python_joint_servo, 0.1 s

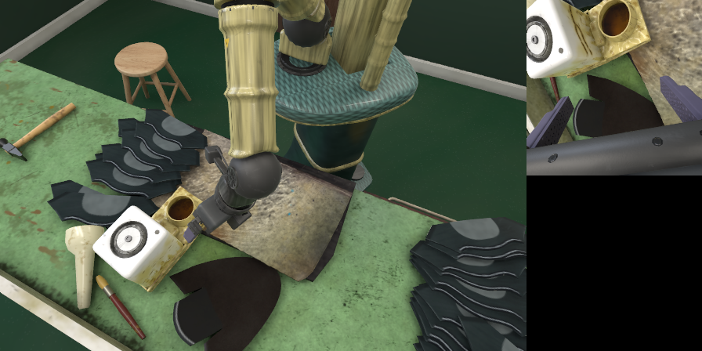R joints -43 41 19 103 -50 51 -20, 412 362 195, 34 -23 -91, -87 -45 -22, 110. Torso joints 687. Camera 406 645 758, -19 -52 -84, -94 34 0
arm.servo_j([-0.752, 0.717, 0.334, 1.792, -0.878, 0.896, -0.346])
arm.gripper.move(0.110)
torso.move(0.687)

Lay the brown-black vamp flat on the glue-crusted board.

arm.servo_j([-0.873, 0.803, 0.300, 1.735, -1.040, 0.951, -0.432])
